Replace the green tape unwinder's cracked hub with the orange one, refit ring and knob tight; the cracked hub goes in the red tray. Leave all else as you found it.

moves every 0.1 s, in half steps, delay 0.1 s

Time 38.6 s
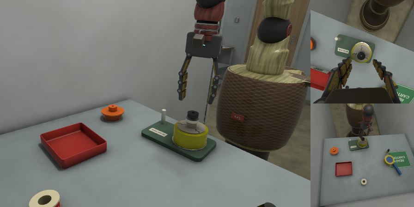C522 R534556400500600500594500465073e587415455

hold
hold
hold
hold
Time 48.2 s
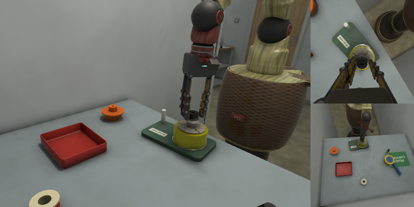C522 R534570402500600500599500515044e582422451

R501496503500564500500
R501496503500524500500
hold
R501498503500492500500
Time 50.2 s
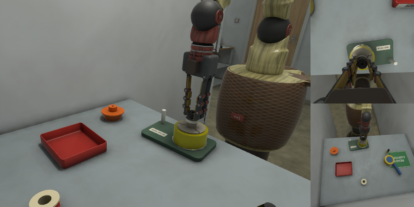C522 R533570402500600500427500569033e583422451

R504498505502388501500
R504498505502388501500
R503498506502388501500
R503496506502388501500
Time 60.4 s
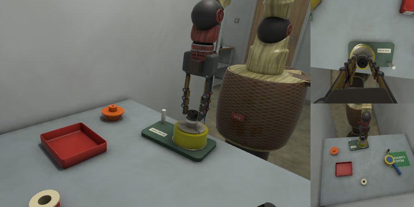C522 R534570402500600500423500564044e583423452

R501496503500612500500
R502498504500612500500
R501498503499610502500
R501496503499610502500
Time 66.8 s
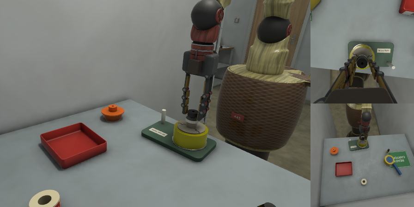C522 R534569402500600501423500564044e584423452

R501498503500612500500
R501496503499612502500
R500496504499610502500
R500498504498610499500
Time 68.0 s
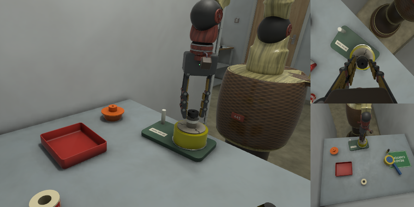C522 R533570402500600500600500494044e584423452

hold
hold
R498498503500492500500
R498496503500456500500
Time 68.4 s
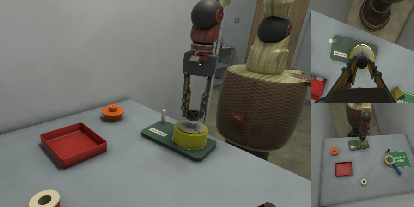C522 R534570402500600500594500465034e584423452

R498496503500416500500
R498496503500396500500
R498496503500392500500
R499496502500392500500
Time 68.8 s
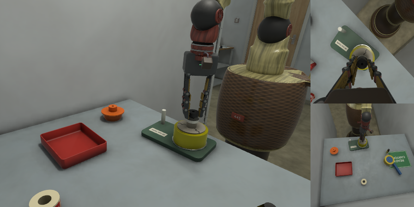C522 R534570402500600500599500515033e584423452

R499496502500394500500
R499496502500394500500
R499496502500394500500
R501494503500394500500
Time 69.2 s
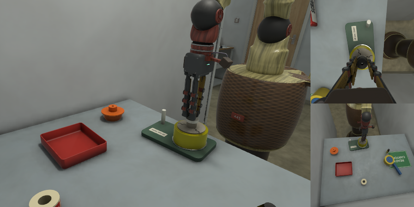C522 R533569402500600500558500581033e584423452

R501494503500394500500
R501494503500394500500
R501494503500394500500
R501494503501394498500
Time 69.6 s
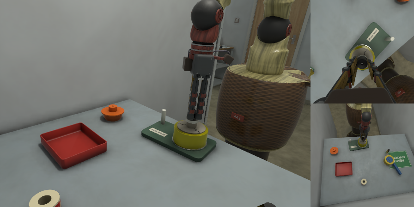C522 R533569402500600500493500600033e584423452

R500494504501394498500
R500494504500394500500
R501494505500394500500
R501494505500394500500
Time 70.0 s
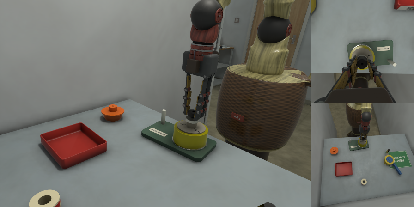C522 R533569402500600500418500557033e584423453

R501492505500394500500
R500492504500394500500
R500494504500394500500
R500498504502394501500
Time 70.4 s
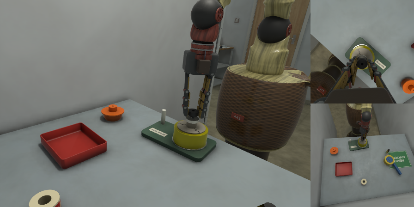C522 R533569402500600500400500491033e584423453

R500498504502402501500
R500498504502438501500
R500498504500478500500
hold
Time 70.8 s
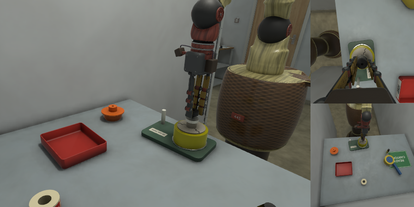C522 R534569402500600500433500425033e584423453

hold
R500484504
R500470504
R507458500500504500500
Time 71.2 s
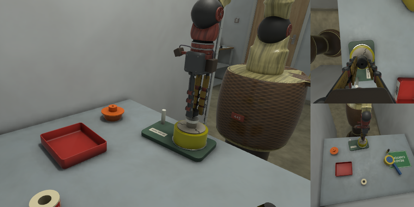C522 R534568402500600500435500424033e584423453

R518460489500508500500
R538472471500518500500
R556490456501528498500
R562498448500540500500
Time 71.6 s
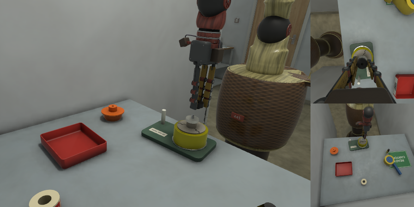C522 R537561399500600500430500429033e589419455

R561498450500552500500
R555502460498558499500
R547506467498558499500
R542514471498558499500
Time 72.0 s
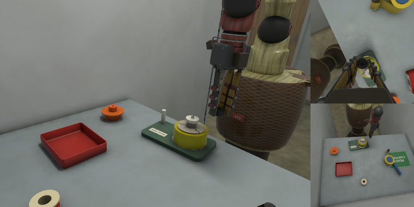C522 R550561388499600501409500458033e595419450

R539520469498558499500
R535530472498558499500
R532540477498558499500
R526556483498558499500
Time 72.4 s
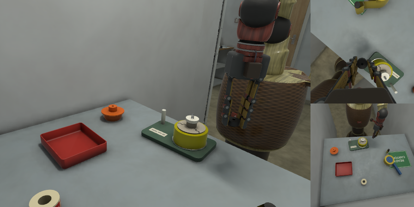C522 R559566382500600501400500501033e597422444

R520570489498556499500
R512582495498548499500
R504586500497536501500
R501574503497520501500
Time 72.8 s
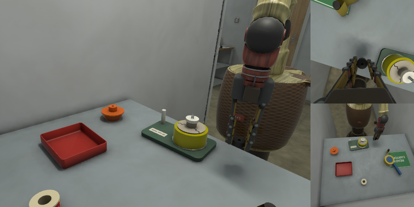C522 R563581378500600501408500540033e594430435

R500556504
R500536504
R501524505500500500518
R501510503
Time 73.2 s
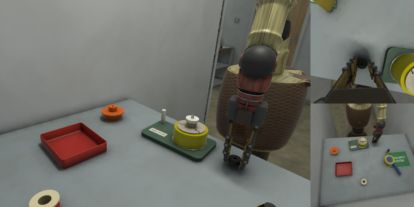C522 R563595378500600500412500548033e591439429

hold
hold
hold
hold
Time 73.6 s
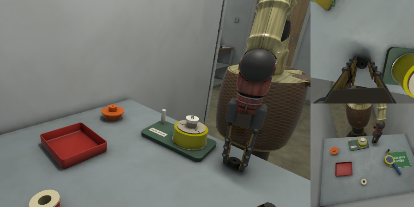C522 R563596378500600500413500549034e590440428

hold
hold
hold
R499496502
Re492494482
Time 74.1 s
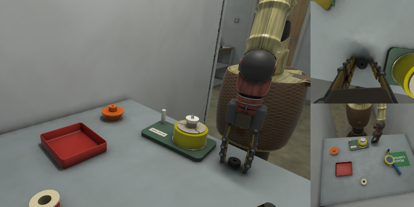C522 R563597378500600500412500548051e590440428

hold
hold
R501480503
R501460503500500500511
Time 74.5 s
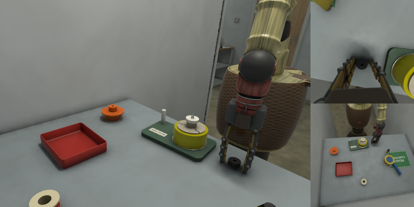C522 R563597378500600500412500548051e590439427

R501434503
R500420504
R493408508500502500500
R484406516500504500500
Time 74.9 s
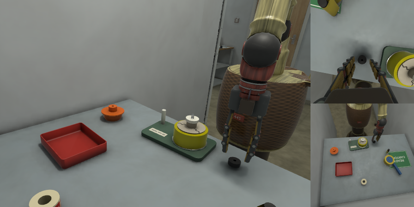C522 R563585378500600500412500548051e593431433

R468412528500508500500
R455424538500512500500
R441444549501516498500
R432462558503520499500
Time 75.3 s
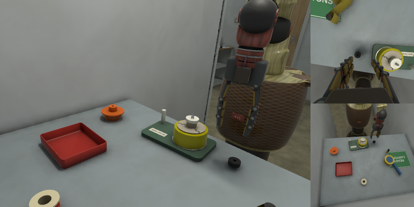C522 R559569382500600499415500552062e595421445

R427480562502522501500
R429490563502520501500
R436496558502518501500
R447500548502516501500
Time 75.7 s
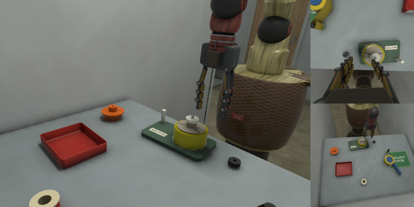C522 R542562395500600500424501565062e590419452

R465508533502510501500
R480514518
R492510509499502502500
R500502504
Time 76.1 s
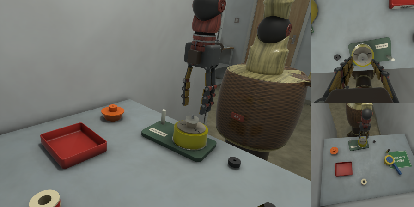C522 R534564402501600500429500571062e586420454

Re490500490
hold
hold
R499508502500500500494
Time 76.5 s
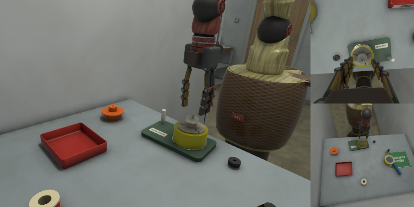C522 R534564403500600500430500571062e585420454

R500520500
R500528500
R499530502
R501524503
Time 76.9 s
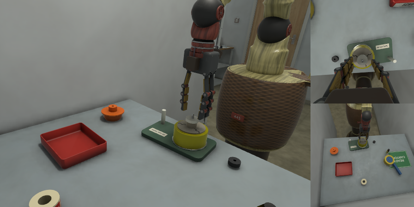C522 R534569402500600500430500571062e583422452

R501516503
R501508503
hold
hold
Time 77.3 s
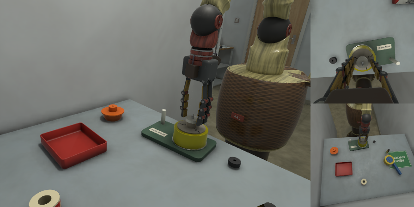C522 R534573402500600500430500571056e582424450

R500496504500500500473
hold
hold
hold
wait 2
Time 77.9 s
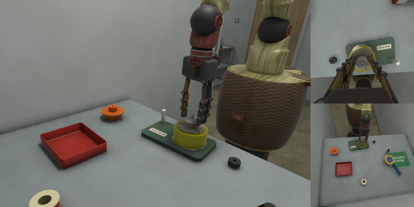C522 R533573402500600500430500571055e582424450

hold
hold
hold
hold
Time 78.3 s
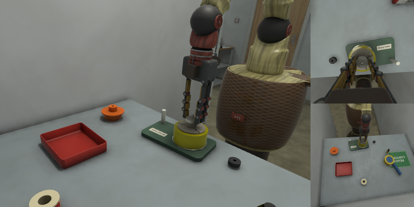C522 R533573402500600500430500571040e582424450

hold
hold
R501484503
R501468503
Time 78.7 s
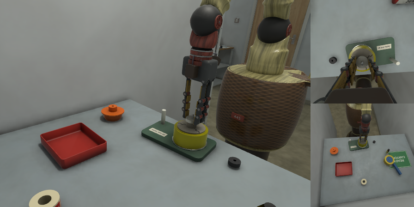C522 R533573402500600500430500571039e582424450

R501458503
R502458501
R502458492500498500500
R506460478500496500500
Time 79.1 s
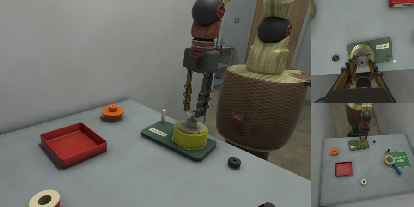C522 R534566402500600500430500571039e585421453

R515474451500490500500
R523490428500486500500
R531500411500484500500
R532504405500482500500
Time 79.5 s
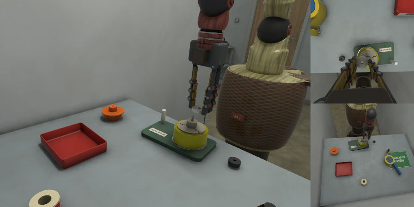C522 R536561394500600500426500567039e587421449

R530518409498484499500
R528538417498486499500
R521562436498488499500
R514582455497492501500
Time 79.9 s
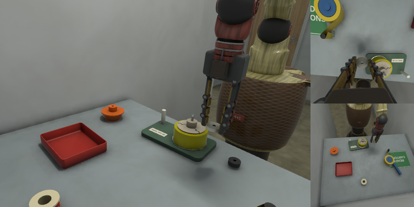C522 R543566372500600502418499557039e587428437

R508596479496496500500
R505596496
R501582503
R500562504
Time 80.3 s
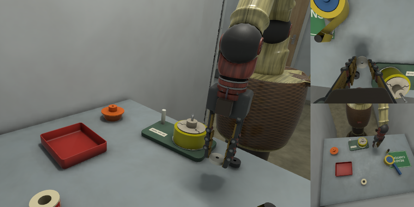C522 R545585365500600501416500554039e584440426

R500544507
R500528504499500502518
R499510502
hold
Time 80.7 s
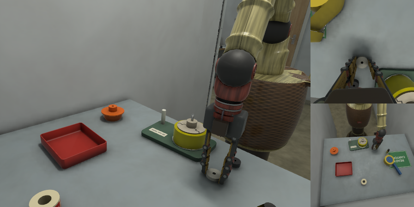C522 R545596365500600501416500554039e581447422

hold
hold
hold
hold
hold
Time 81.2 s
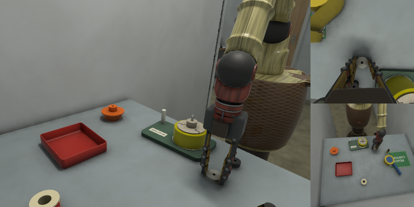C522 R545596365500600500416499554039e581447422

hold
hold
hold
hold
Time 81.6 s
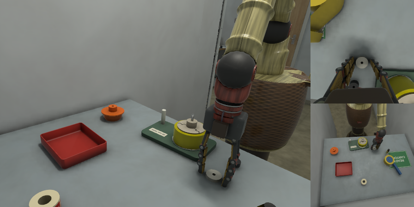C522 R545597365500600500416499554057e581447422

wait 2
R501480503
R501458503500500500503
R499432502497500501500
R498414503
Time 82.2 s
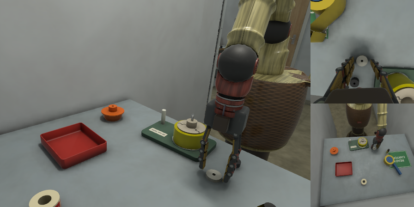C522 R545593365500600500416499554057e582445423

R496404511494502503500
R494402522489502507500
R490410541485506510500
R485420558482508511500
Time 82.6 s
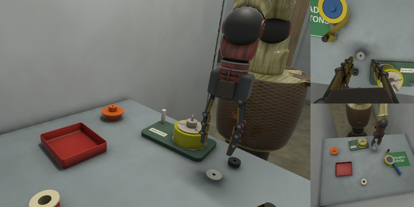C522 R545574367496600495416500554060e587431434

R479442576481512512500
R475462587480514514500
R475482594483516513500e514464564
R475490594487516514500
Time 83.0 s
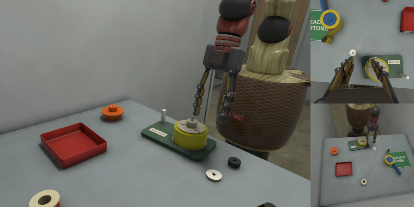C522 R540561385484597479422501562060e594419452

R478496586492516509500
R483500573494514506500
R487506550498508503500
R493514528502504501500
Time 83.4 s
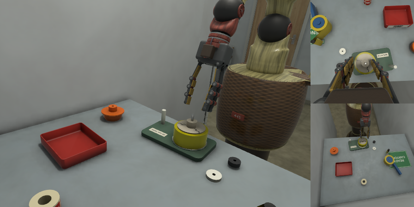C522 R535561401476594475429501570060e596414463

R496512511
hold
hold
hold
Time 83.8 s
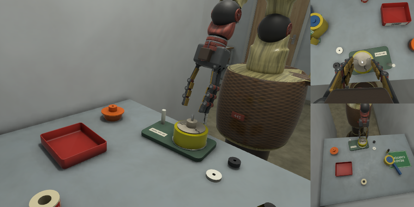C522 R534564403476594476430500571060e595414463

R502512504500502500489
R502532504
R501546503
R501546503
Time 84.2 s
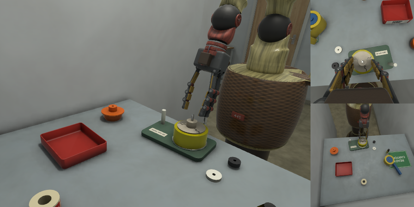C522 R535568403476594476430500572060e593416461

R501538503497500501500
R501524503
R501512505
hold
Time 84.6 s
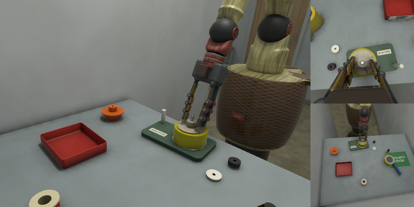C522 R535576403475594476430500572049e589421457

R501496503
R501496503500500500473
hold
hold
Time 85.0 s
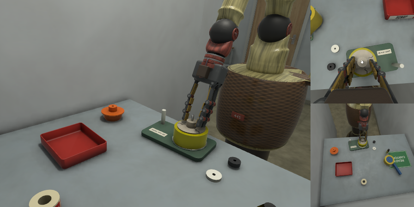C522 R535577404475594476430500572049e589421457

hold
hold
hold
hold
